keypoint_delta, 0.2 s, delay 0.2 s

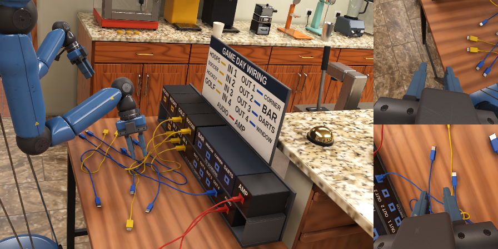R -63 717 1180, 35 89 -30, -94 33 -11, 28. L -345 671 1732, 59 81 -8, -10 -2 -99, 34. Base. Camera 1662, 6 44 89, 99 -14 0

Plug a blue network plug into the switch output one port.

R511556512456514476451497484 L500500500 B500500500
